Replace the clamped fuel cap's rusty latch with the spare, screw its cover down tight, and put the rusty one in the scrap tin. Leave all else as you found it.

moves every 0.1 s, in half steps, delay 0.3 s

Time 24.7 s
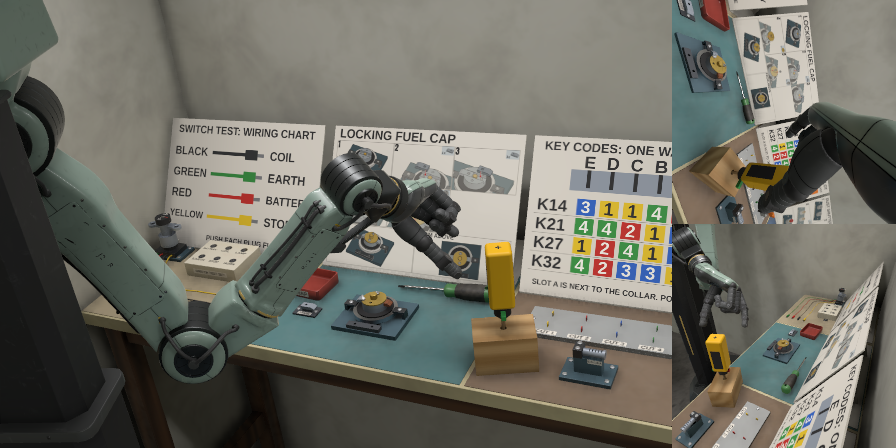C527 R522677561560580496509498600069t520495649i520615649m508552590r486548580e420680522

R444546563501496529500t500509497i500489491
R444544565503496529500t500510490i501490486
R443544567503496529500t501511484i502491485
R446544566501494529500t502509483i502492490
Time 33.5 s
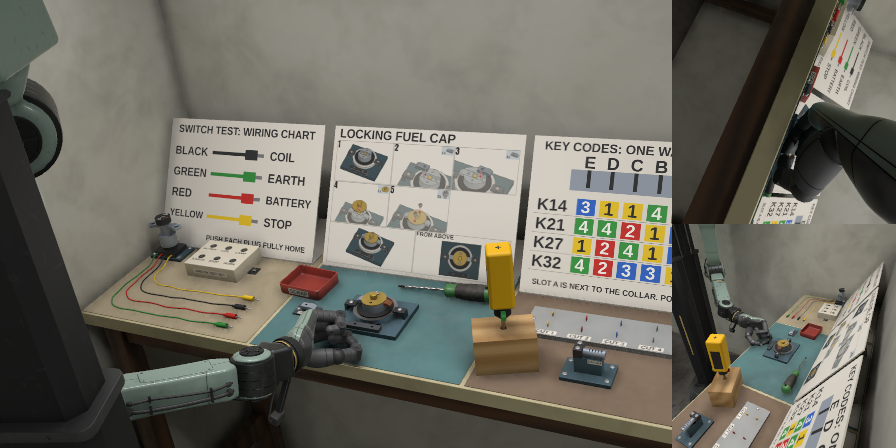C527 R478732581590534528471500596000t522544629i525566631m508553585r487549576e359684508

Rt501500500i500499500
Rt500499500i500501500
hold
Rt500498500i500502500
Rt500497500i499505500m500500501r500500501
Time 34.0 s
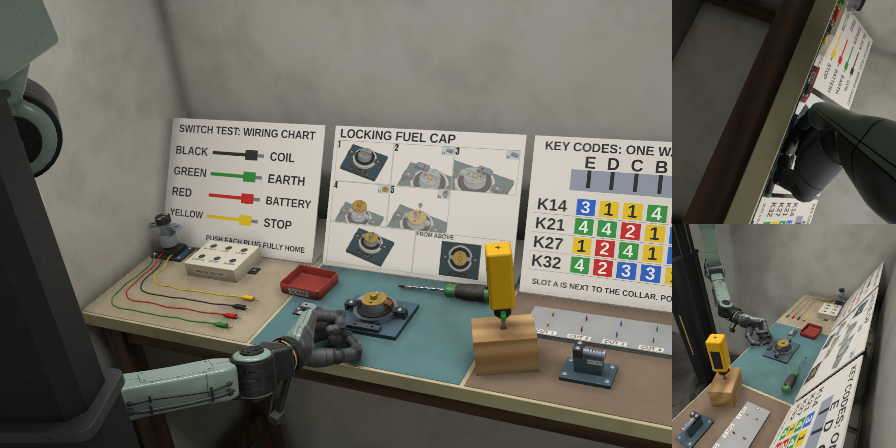C527 R477732581590534528471500596000t522544629i525566631m508553585r487549576e359684508

Rt500494500i499507500m500500503r500500502
Rt500496500r500500503
Rt500498500m500500503
hold
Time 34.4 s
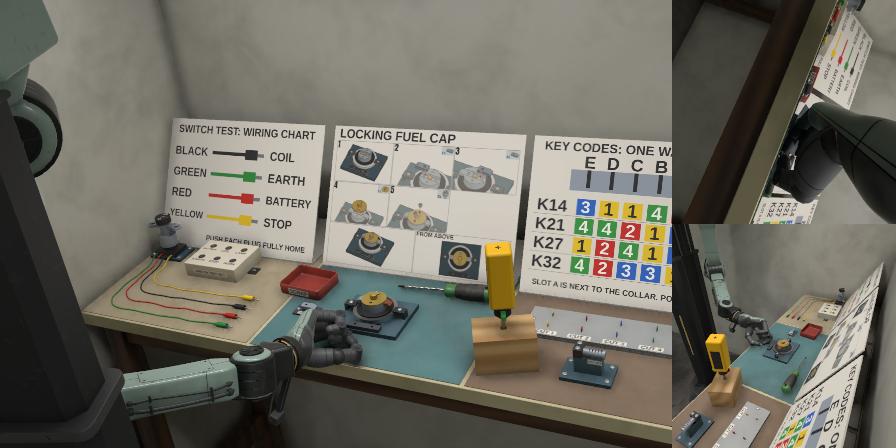C527 R477732581590534528471500596000t522542629i525568631m508553585r487549576e359684508

Rr500500501
hold
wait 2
R500498500t500497500i499503500
R500494500t500496500i499504500
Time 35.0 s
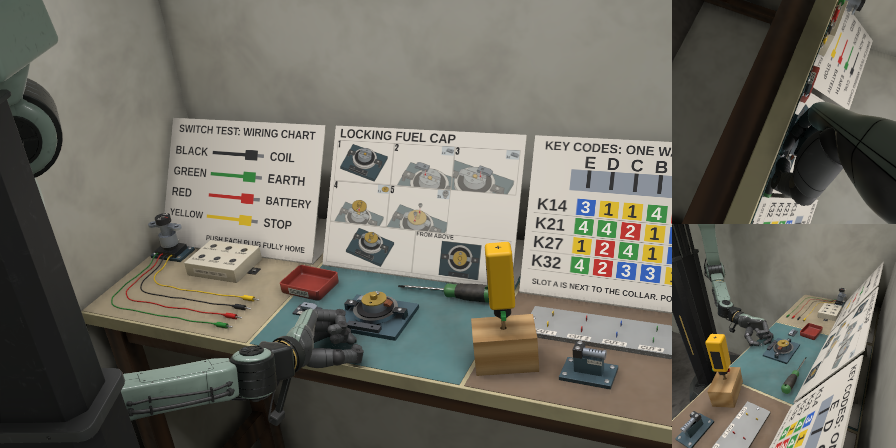C527 R477732581590534528471500596006t522538629i524574631m508552589r487549580e359684508

R500492500
R500490500
R500486500
R500486500
R500492500499500508500
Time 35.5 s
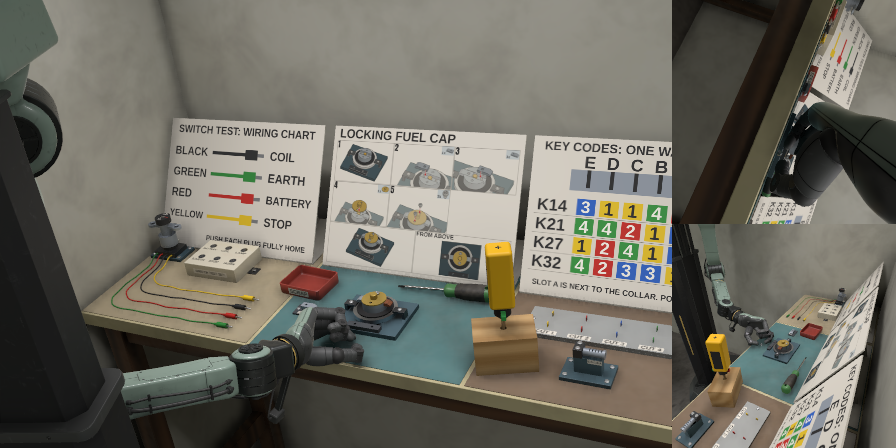C527 R477731581590534528471500596011t522535629i523578631m508553589r487549580e359684508

R500494500497500516500
R502494501496502520500
R502494501495502522500
R499494502494502524500
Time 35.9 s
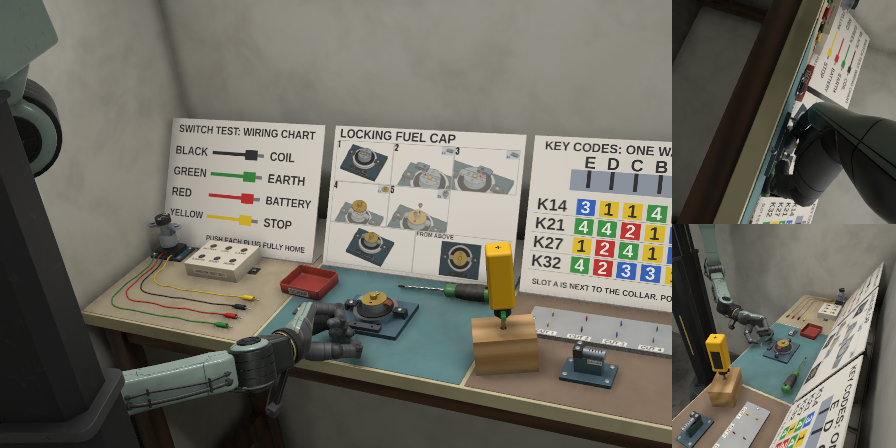C527 R477729581589537527471499596012t522535629i523578631m508553589r487549580e359684508

R500494500494502524500
R502496501494502524500
R502496501494502524500
R502494501494500524500
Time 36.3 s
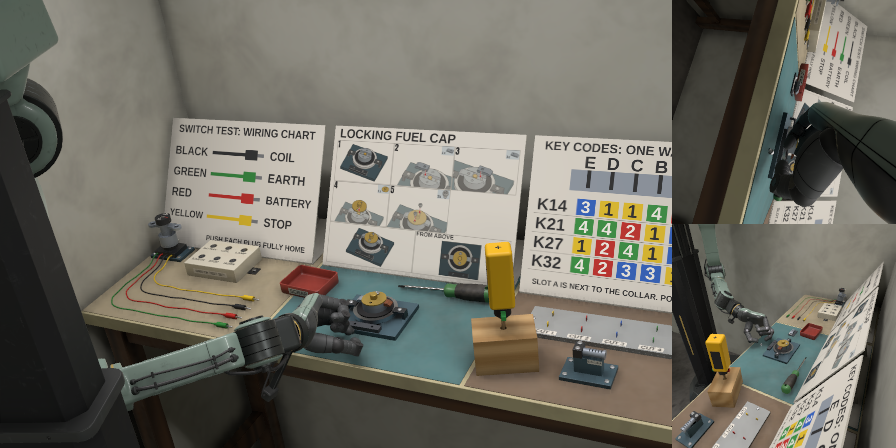C527 R477728581581554524472498596012t522535629i523578631m508553589r487549580e361684509

R502494501494500524500
R502496501492502523500
R502496501492502523500
R502496501494502524500
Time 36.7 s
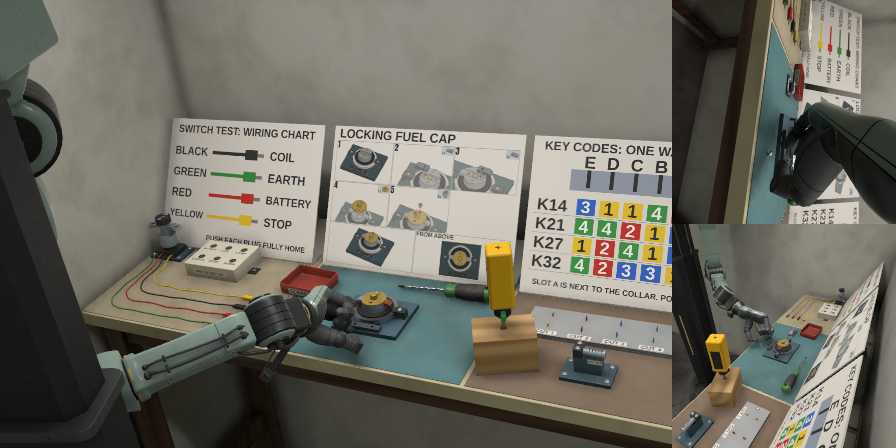C527 R477728581572566521473498596012t522535629i523578631m508553589r487549580e366685511

R502494501494502524500
R502496501494502524500
R502496501494502524500
R502496501494502524500
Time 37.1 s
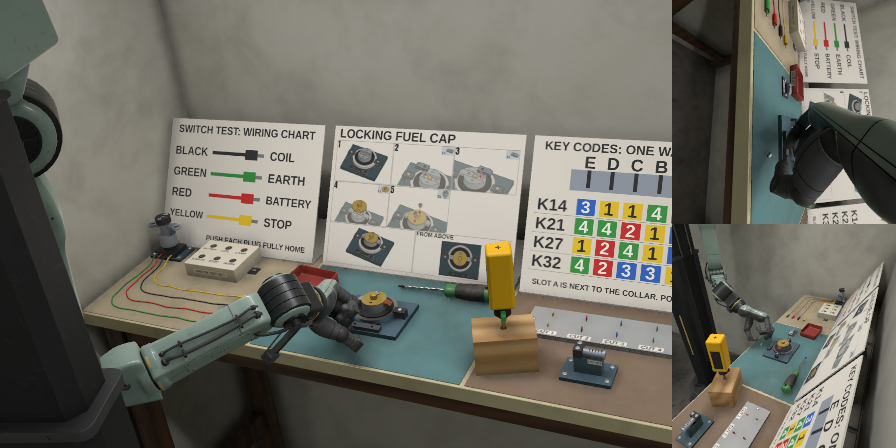C527 R477727581558580516475499597012t522535629i523578631m508553589r487549580e374686514

R504496502494500524500
R504496502494500524500
R502496501494502524500
R502498501494502524500
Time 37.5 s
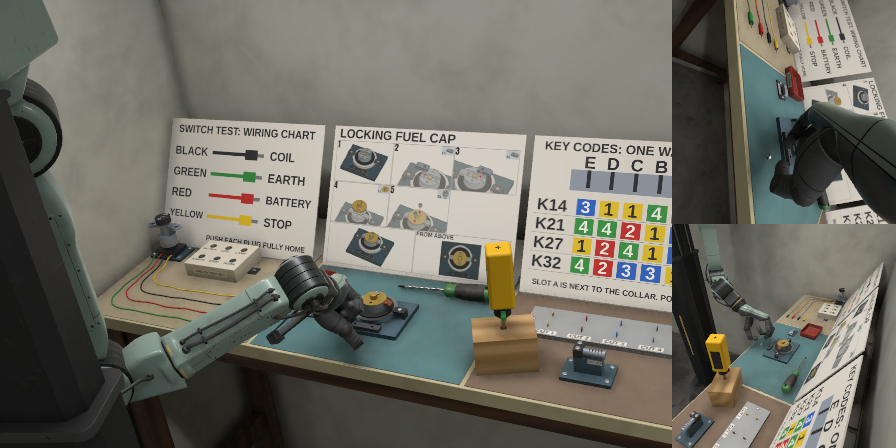C527 R476727581545589512477499597012t522535629i523578631m508553589r487549580e382687517

R502498501494502524500
R504496500494502524500
R504498500494502524500
R502498501494502524500
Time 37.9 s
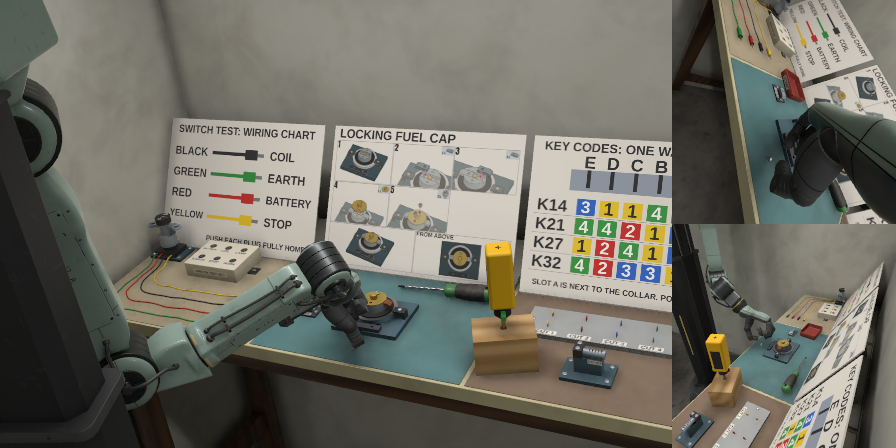C527 R476727581527596507478499598012t522534629i523578631m508553589r487549580e392687520

R502498501495500522500
R502496501496500520500
R502498501496502515500
hold
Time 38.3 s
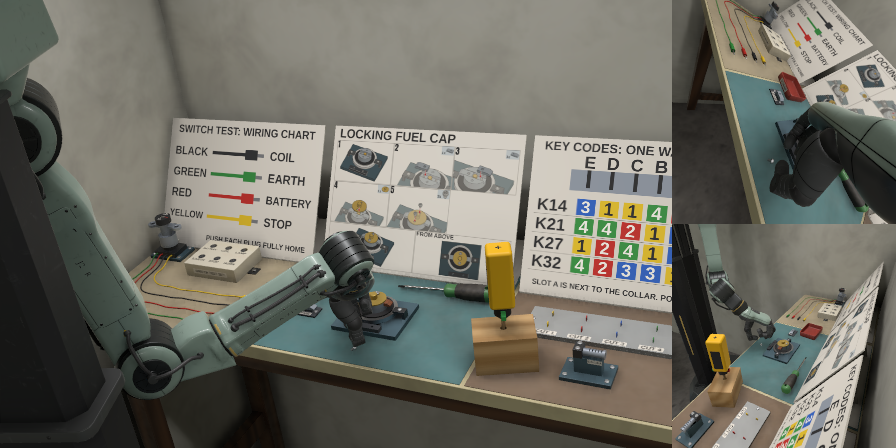C527 R476726581511599503479500598012t522534629i523578631m508553589r487549580e401685523

R500500500499500502500
hold
hold
hold
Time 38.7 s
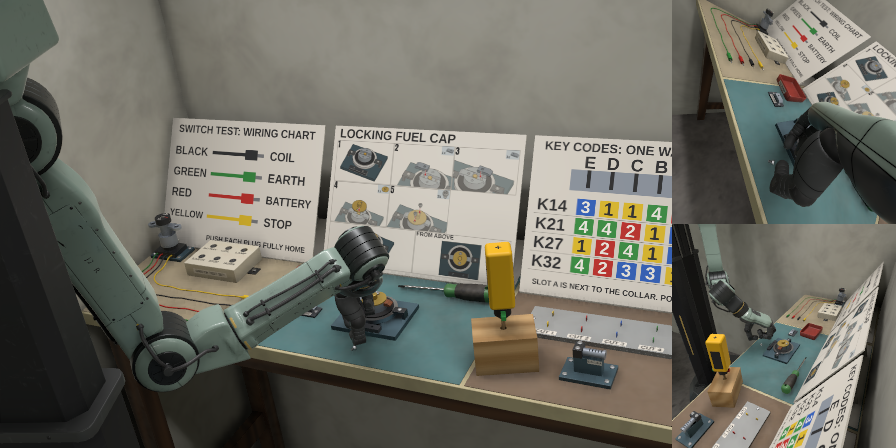C527 R476726581500600500480500598012t522535629i523578631m508553589r487549580e407684525

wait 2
R500510500502494501500t500501500i500499500
R500520500502488501500t501503499i501496499m500500499r500500499
R500530500500488500500t500501500i500498500m500500501r500499500
R500536500500492500500t500502499i500498499m499500500r500499500
R500530500500496500500t500505498i501496498m500500497r500500498
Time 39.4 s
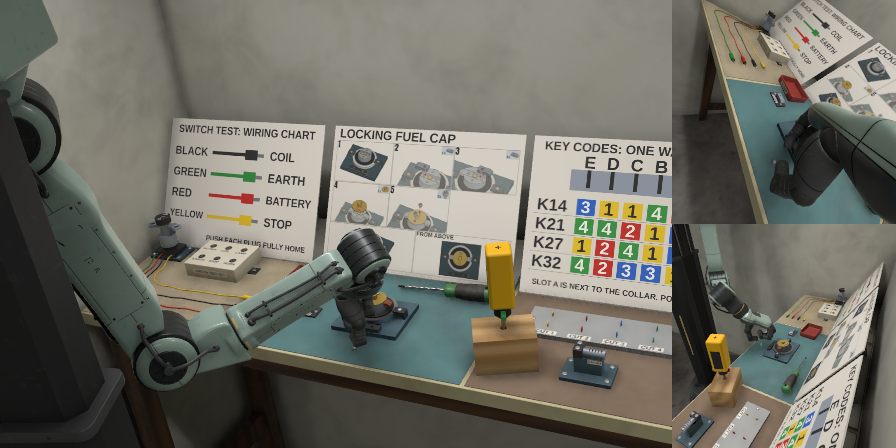C527 R476728581500600500477500597011t522535629i523577631m508552589r487549580e407684525

R499520497t500499500i500499500m500500501r500501500
R500510500t500499501i500501501m500500501
R500504500
Rr500500501
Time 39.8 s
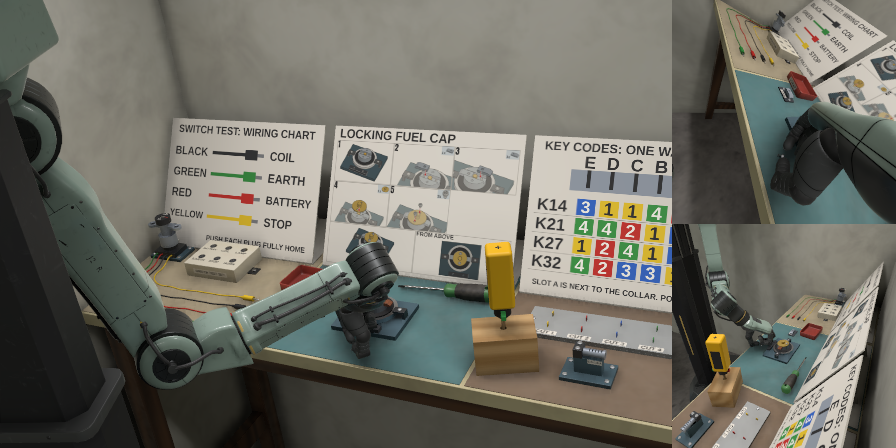C527 R476734581499600500472500596005t522539627i524573629m508552587r487548578e408683525

Ri499502501
Rt500502500i500499501
Rt500505500i500496501
hold
Rt500504500i501495500
Rt500503500i501495500
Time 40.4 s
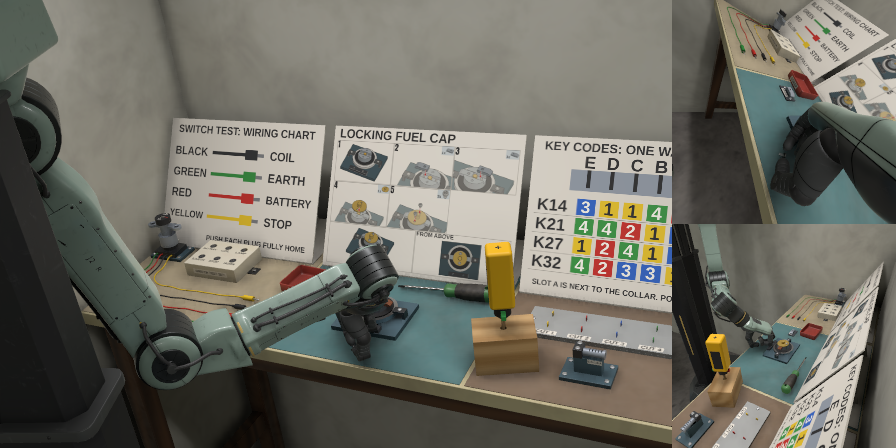C527 R476735580500600500472500596006t522538629i524574630m508552589r487549580e408684525

Ri501495500
Rt500503500i500495500
Rt500500499i499500500
Rm500500498r500500498
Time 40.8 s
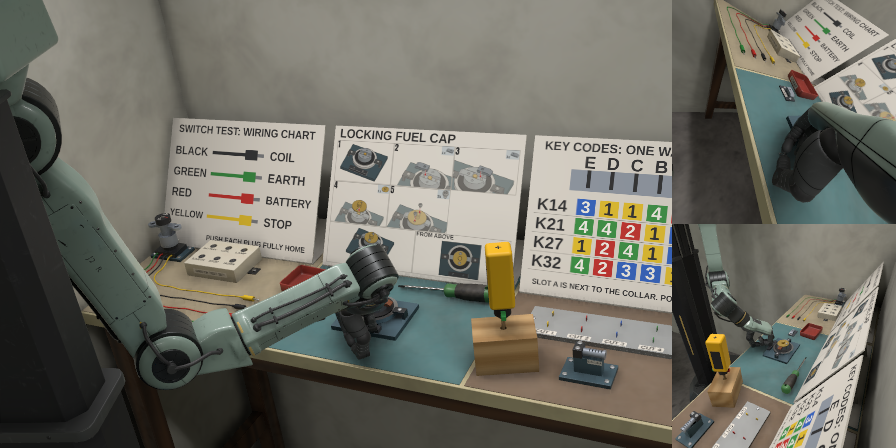C527 R476735581500600500472500596000t522543629i525568630m508552589r487549580e408684525

Rm500500497r500500497
Rt500502500i500499500m500500497r500500497
Rt500502500m500500498r500500498
Rr500500498
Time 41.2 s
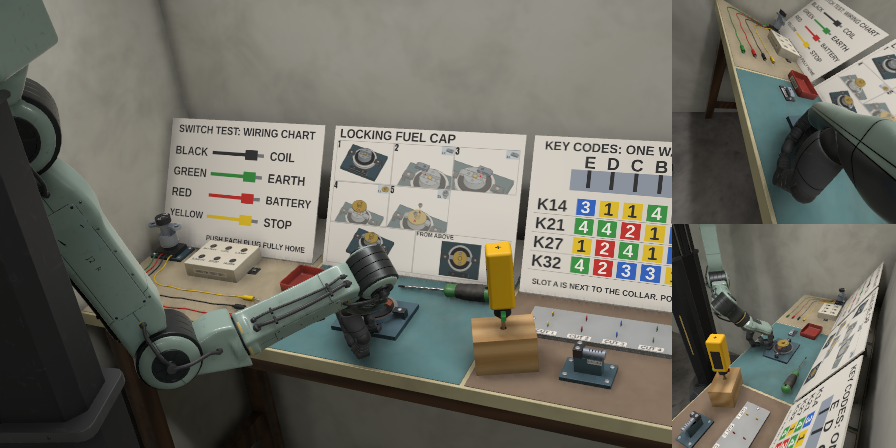C527 R476735580500600500472500596000t522543628i525567630m508552588r487549579e408684525

Rm500500499
R500500500
R500496500
R500494500
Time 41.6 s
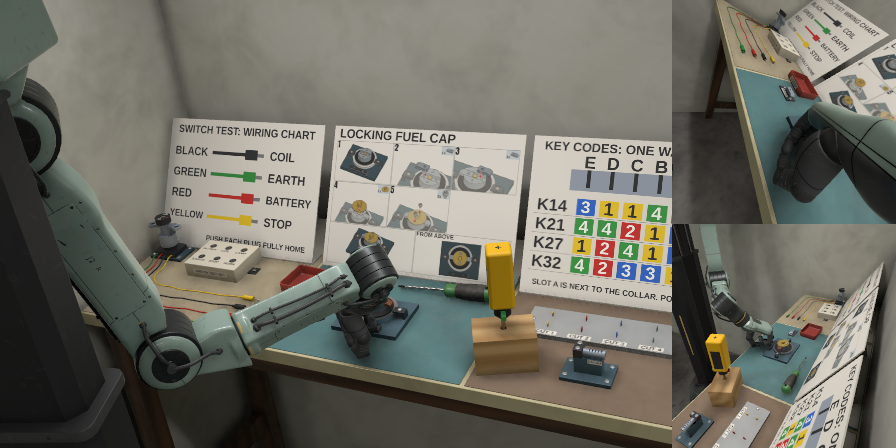C527 R476735580500600500472500596000t522544629i525567630m508553586r487549576e408684525

R500492500
R500490500i500498499
R500490500
hold
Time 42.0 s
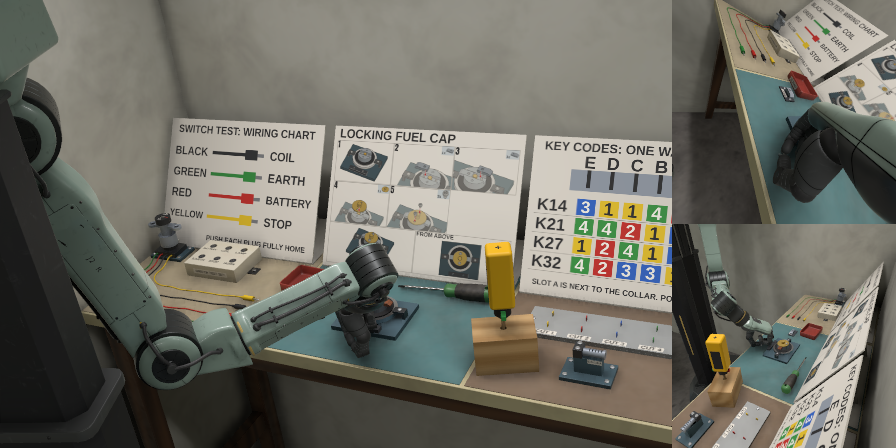C527 R476734580500600500472500596000t522544629i525567631m508553585r487549575e408684525

hold
hold
R500476500
R499452502501498498500
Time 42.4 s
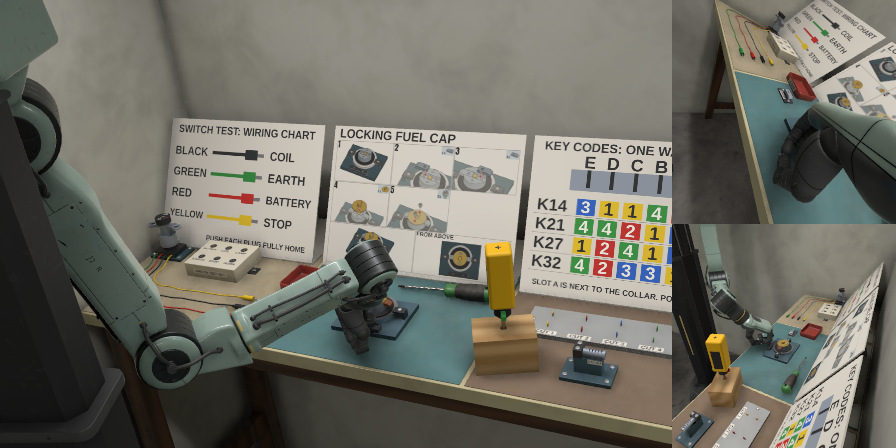C527 R476733580500600500472500596000t522544629i525566630m508552585r487549575e408684525

R501442507506496492500
R503446512509492484500
R506464516512490477500
R505486519516488474500
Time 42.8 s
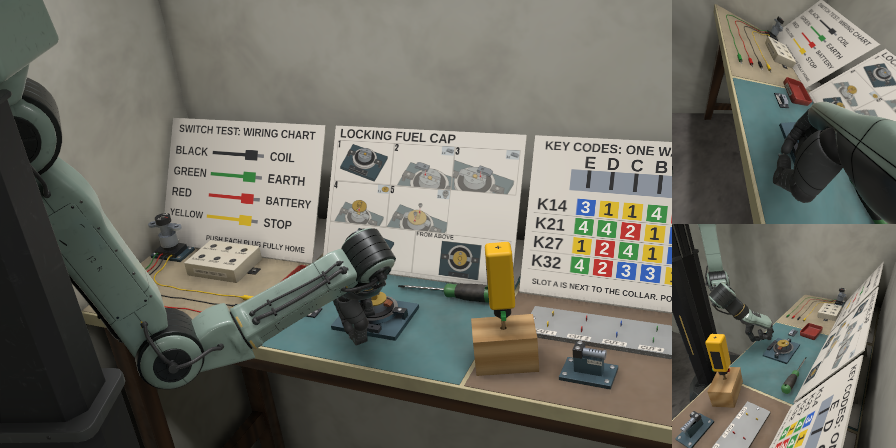C527 R476727581500600501471500596000t522544629i525566630m508552585r487549575e409683526

R505498519516486474500
R507498520516486472500
R507498520516488472500
R507498520516488472500
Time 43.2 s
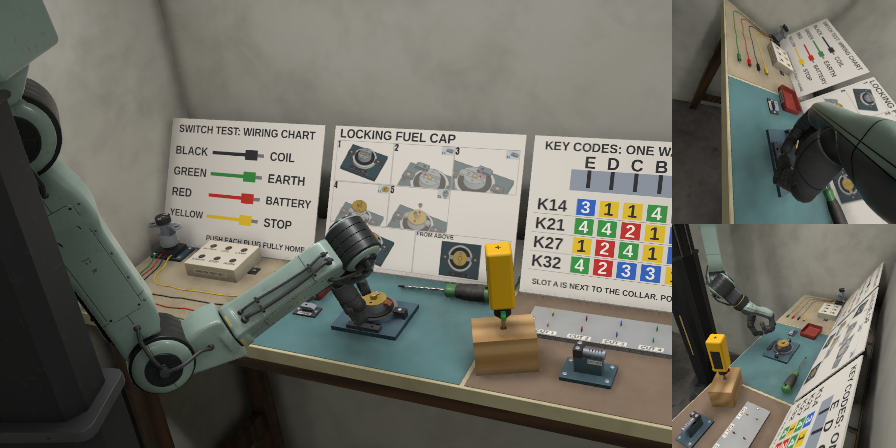C527 R478719585518598512463495593000t522544629i525566630m508552585r487549575e405684525

R507498520516486472500
R507498520516486472500
R507500518516488472500
R507500518516488472500
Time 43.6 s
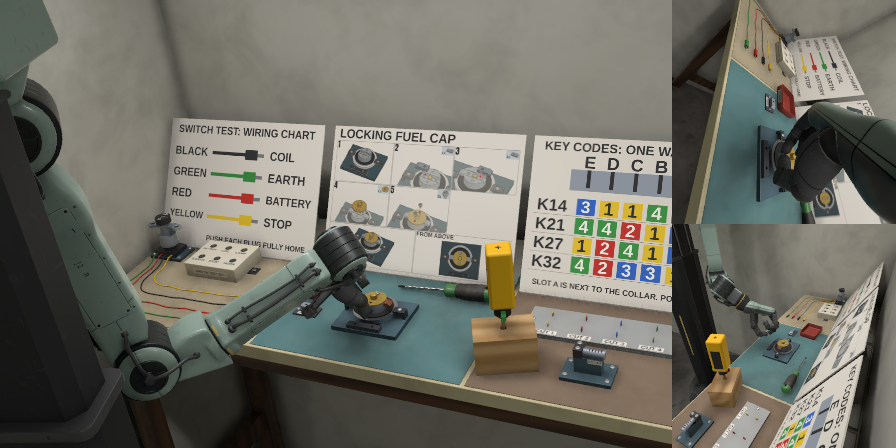C527 R480718590536590526452493588000t522544629i525566630m508552585r487549575e400685523

R507500520516486472500
R507500520516486472500
R509500519516488472500
R509500519516488472500
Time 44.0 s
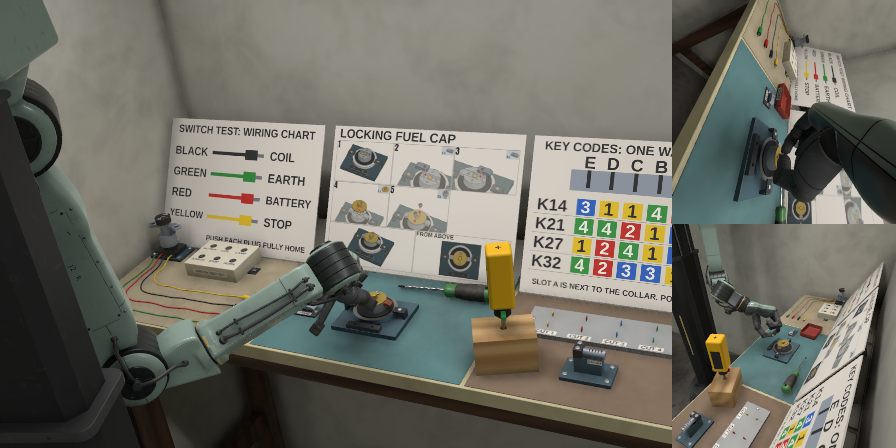C527 R482718595550576541442494581000t522544629i525566630m508552585r487549575e395686521

R507502518516488474500
R506506516514490478500
R505514509508494486500
R501522503
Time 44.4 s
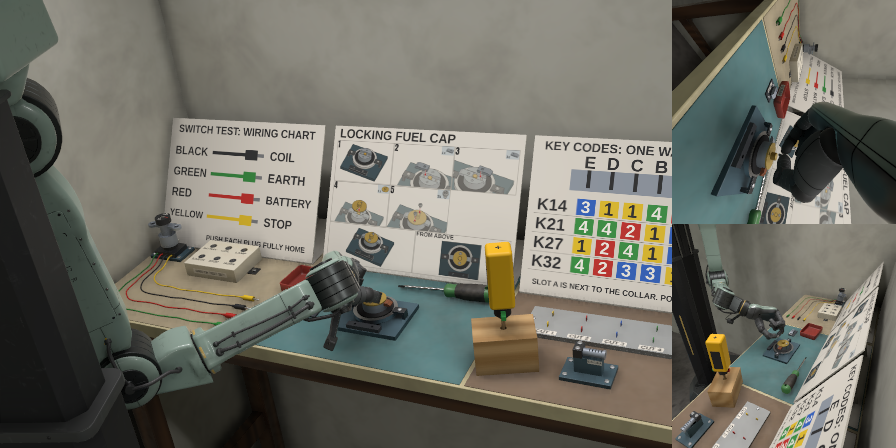C527 R484717600560559555434498575000t522544629i525566630m508552585r487549575e392686520

R500516500501498498500
hold
hold
hold
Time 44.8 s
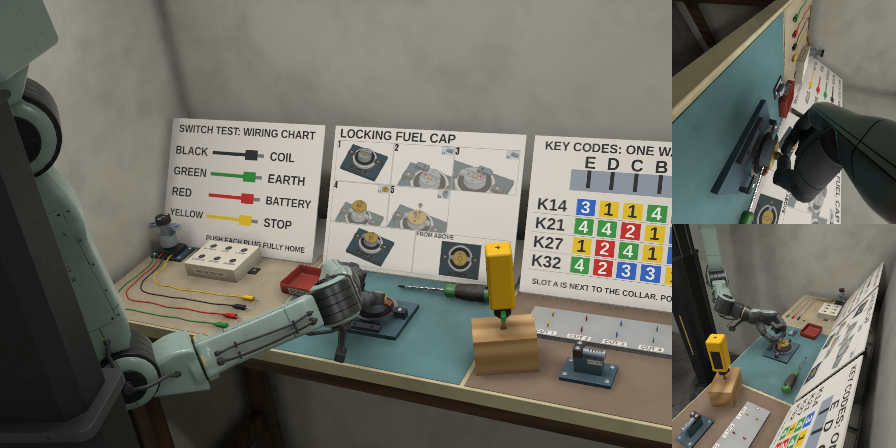C527 R485720602562550560430500572000t522544629i525566630m508552585r487549575e392687520

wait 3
R500504500500502500500
R498506499
R498506499
R500506500
hold
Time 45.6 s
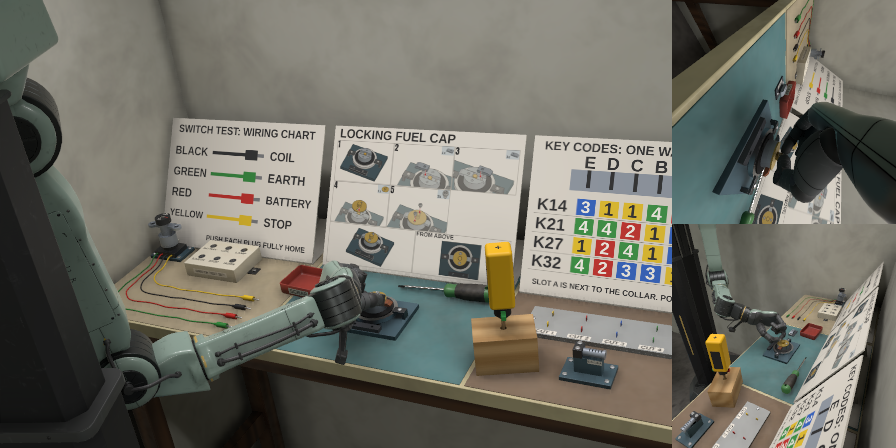C527 R485720602562550560430500572000t522544629i525566630m508552585r487549575e392687520

R500502500
hold
hold
hold
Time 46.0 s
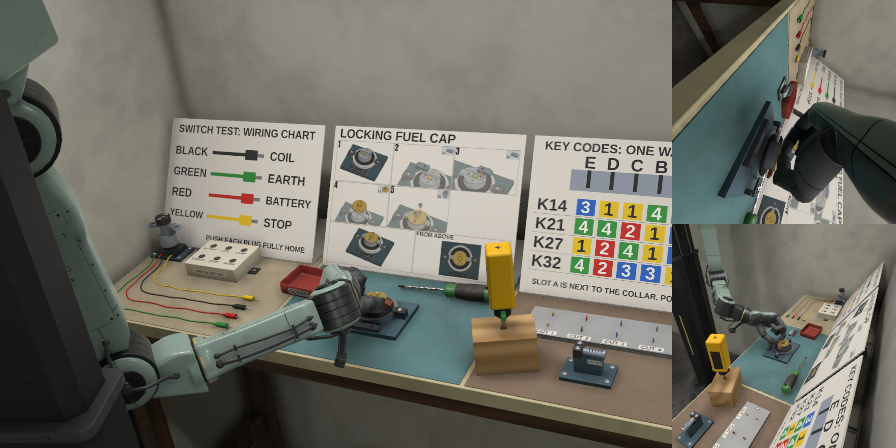C527 R485722602562550560431500572000t522544629i525566630m508552585r487549575e392687520

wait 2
Rt500501500i500499500
Rt500501500i500499500
Rt500499500i500501500
hold
Rt500498500i500502500
Rt500498500i500502500
R500502500t500495500i499507500
Rt500495500i498511501m500500502r500500502
Ri498511501m500500503r500500503
Ri499508500r500500503
Ri499504500m500500502r500500502
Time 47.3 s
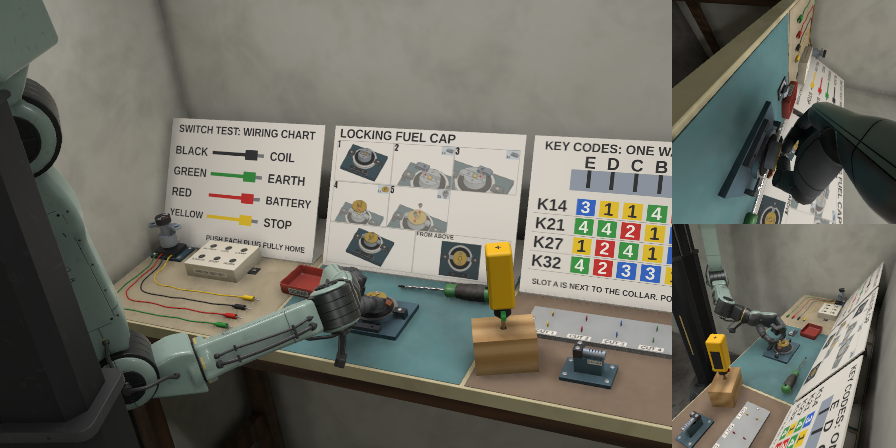C527 R485722602562550560431500572001t522540629i525569630m508552585r487549575e392687520

Ri500498500m500500502
Ri501496500r500500501
Ri501496500
Rt501500500i500499500
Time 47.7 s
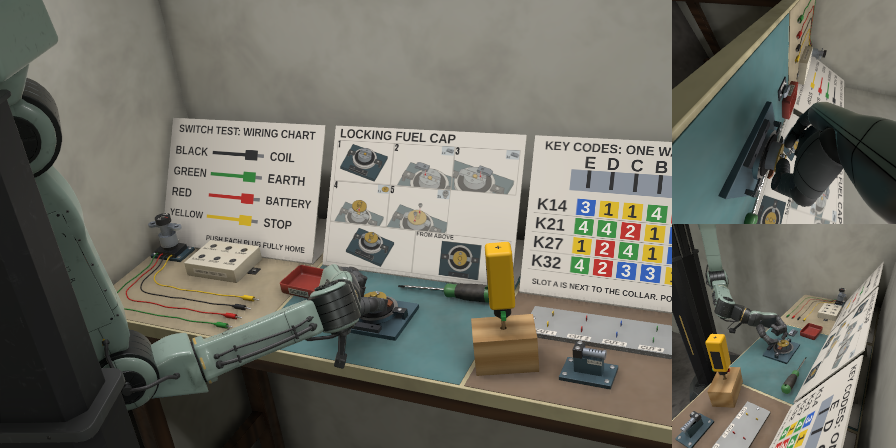C527 R485722602562550560431500572010t522537628i523580630m508552588r487549579e392687520

R500498500t501499500i500501500
R500492500t500494502i499506500
R500486500t500489501i499510500
R500480500t500489501i499510500
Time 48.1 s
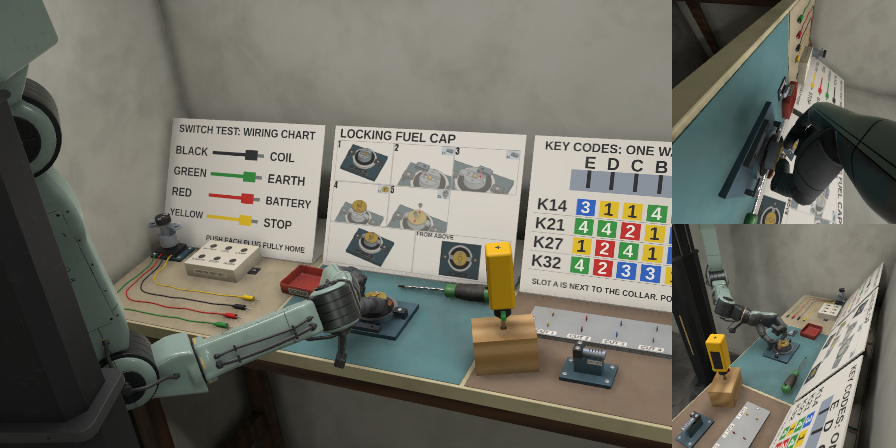C527 R485722602562550560431500572009t522537629i524577630m508552590r487549579e392687520

R500476500t500492501i499506500
R500474500t499497499
R507472494499504502500
R516468483498512506500
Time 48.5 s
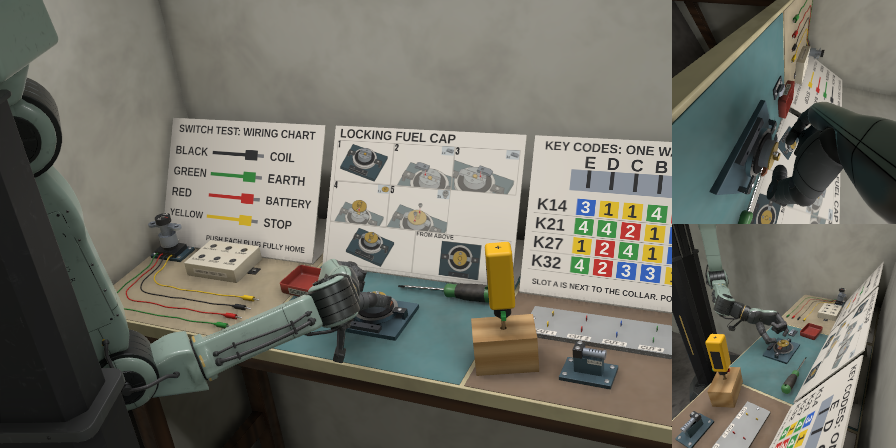C527 R485718602562550560431500572025t522526630i522588631m508552590r487549579e391687520

R529458469497520507500
R539446456496528509500
R544438449497532512500
R547436446496532514500
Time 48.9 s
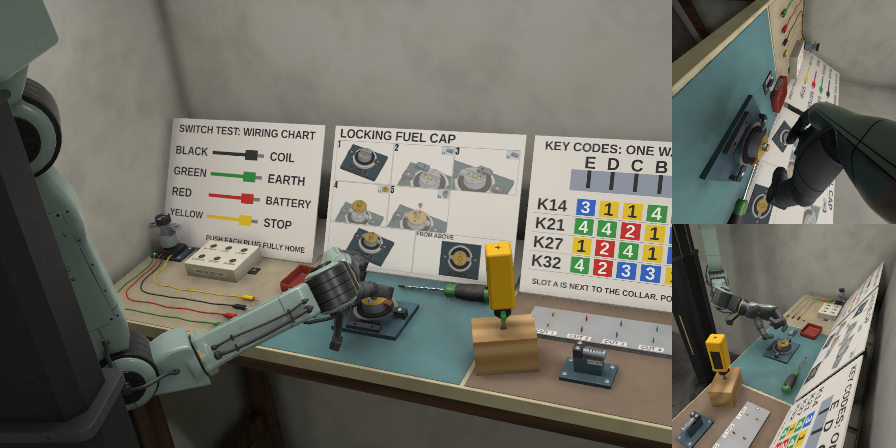C527 R488712599564553555435499576027t522524629i522589630m508552590r487549579e392687520

R549442447494534513500
R549450447494534513500
R550454445494534513500
R553452442494534513500
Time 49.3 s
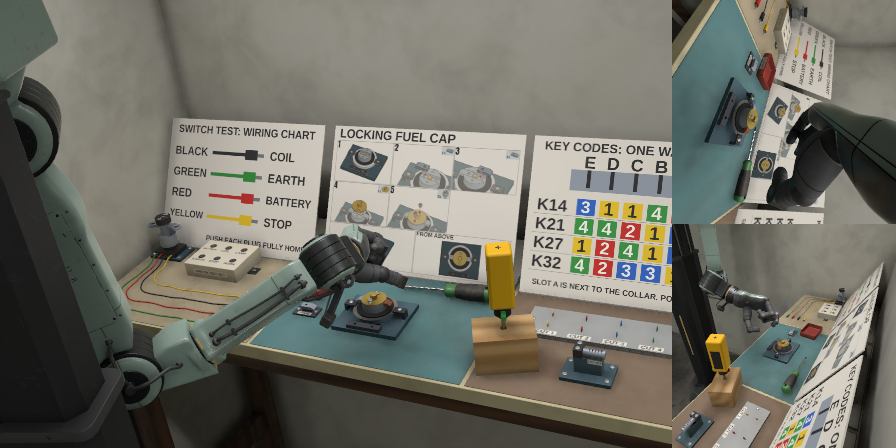C527 R498698587570560538455496589027t521524629i522589630m508552590r487549579e394686520

R554446440494532513500
R557442439495532511500
R558444442495532511500
R555454448495530511500
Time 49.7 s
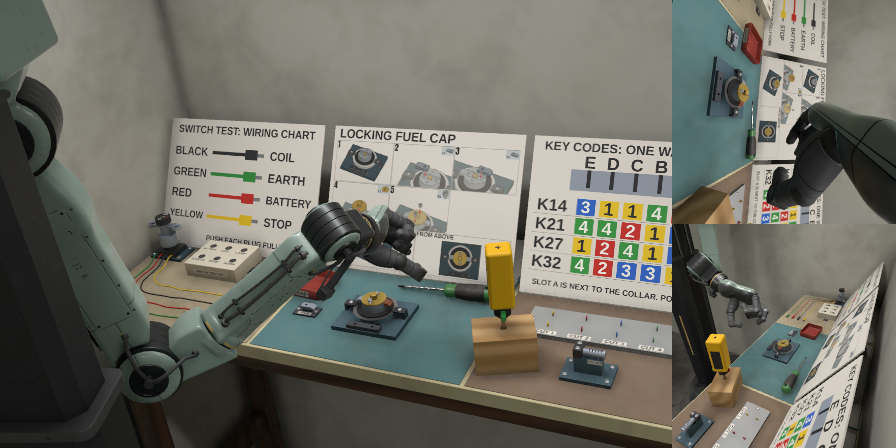C527 R509688574571569517480496598027t521524629i522589630m508552590r487549579e402685521

R550476460496526509500
R539504480497520507500
R525514493498512506500
hold
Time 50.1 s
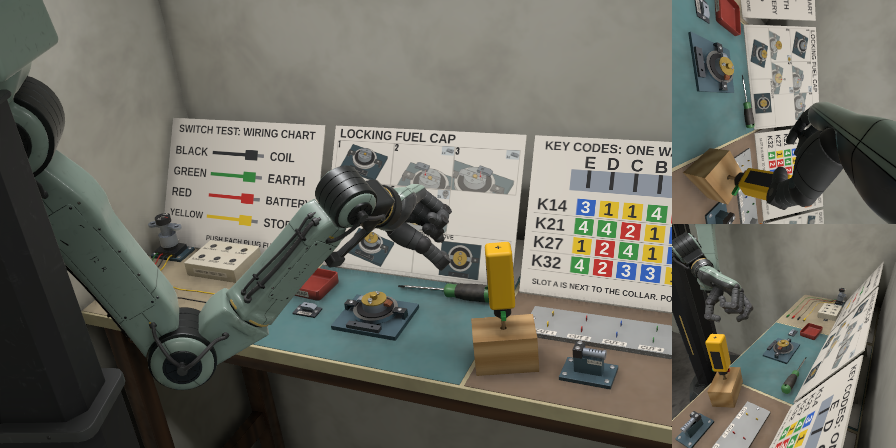C527 R520678562567574501500498600027t521524629i522589630m508552590r487549579e416682521

hold
hold
hold
Rt501499501i500501502m500500501
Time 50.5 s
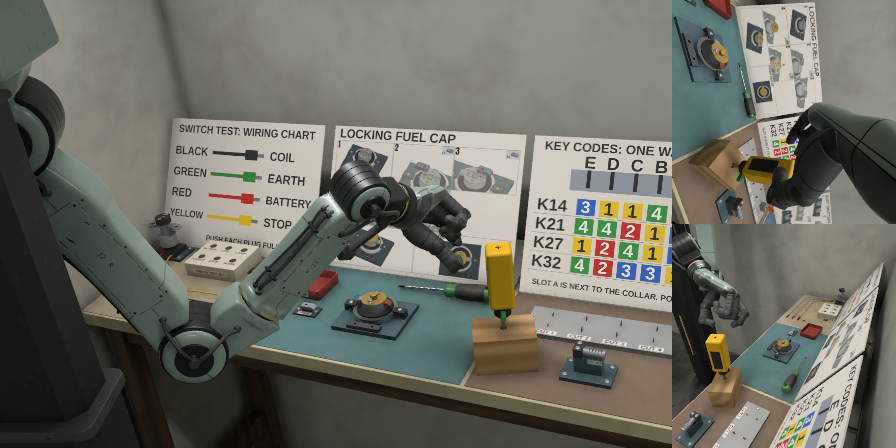C527 R526679559563577493510500599027t521524629i522589630m508552590r487549579e421680522

Rt501494509i500509511m499501513r500499506
Rt500482518i501522518m498514537r499503531
Rt502471517i503528515m497548554r497526557
Rt499472509i505521507m498563544r495569556
Rt498483501m499550519r497567532
